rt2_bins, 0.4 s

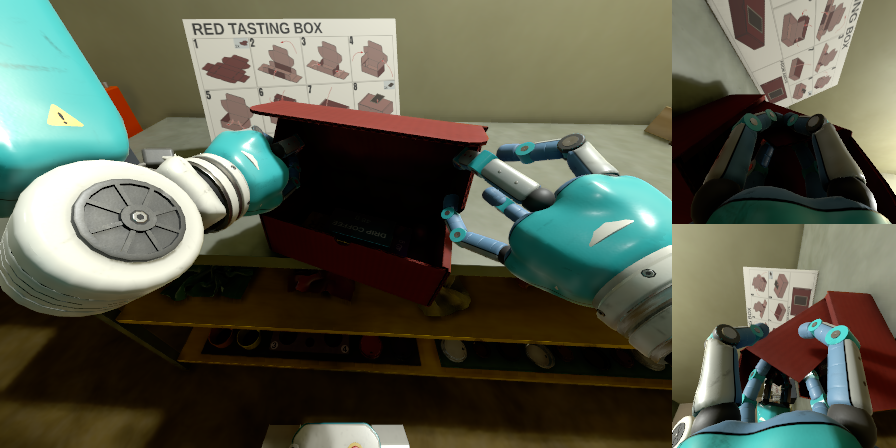R 349 -143 151, 97 18 -13, -22 62 -75, 47, tips 0 -31 123, 30 0 123, 0 30 124, -30 0 123. L 442 66 133, 94 -26 -22, 33 57 75, 3, tips 0 8 123, 8 0 122, 0 -8 123, -8 0 121. Base. Head 0 43. Camera 159 0 270, 73 0 -68, 0 -100 0

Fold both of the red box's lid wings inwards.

0 131 130 128 128 128 128 167 128 128 128 128 128 128 128 129 128 128 128 128 128 128 128 128 128 130 255 128 128 127 128 129 127 129 127 128 128 130 128 128 128 128 128 128
